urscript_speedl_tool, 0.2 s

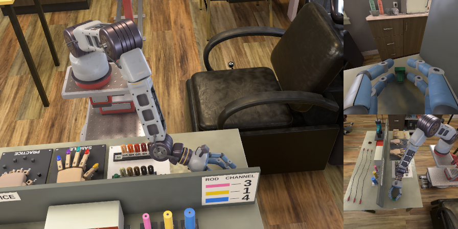R 140 1054 788, 90 38 -20, -22 1 -97, 28, tips 18 -22 147, 18 22 146, -18 22 147, -18 -22 147. Camera 1077, -4 69 72, 100 5 0

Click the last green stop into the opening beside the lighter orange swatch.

speedl(in_tool([-0.010, -0.005, 0.004, 0.00, 0.00, 0.00]), a=5)
rq_move(199)
set_thumb([0.000, 0.000, 0.000])
set_index([0.000, 0.000, 0.000])
set_middle([0.000, 0.000, 0.000])
set_ring([0.000, 0.000, 0.000])
